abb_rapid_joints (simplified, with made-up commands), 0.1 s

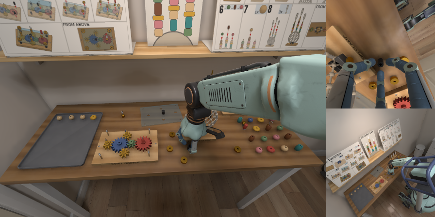R joints -12 3 110 -4 54 -104, 422 82 33, 0 0 -100, -47 88 0, 28, tips 0 -22 147, 19 11 146, -19 11 147. Torso joints 28. Base. Head -3 42. Camera 105 206 518, 74 -4 -67, -5 -100 0
MoveAbsJ [-12.3,2.7,109.6,-4.0,54.1,-103.5], v10, fine, tool0;
g_MoveTo 28.5;
Set_thumb [0.0,-22.4,146.9];
Set_index [19.5,11.0,146.5];
Set_middle [-19.0,11.2,146.5];
Set_torso [28.4];
Set_base [0.0,0.0,0.0];
Set_head [-2.9,42.0];

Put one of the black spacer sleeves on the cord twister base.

MoveAbsJ [-12.2,3.7,110.5,-4.1,52.0,-103.5], v100, fine, tool0;
g_MoveTo 28.4;
Set_thumb [0.0,-22.9,146.3];
Set_index [19.0,11.3,146.6];
Set_middle [-19.2,11.5,146.6];
Set_base [0.0,0.2,0.0];
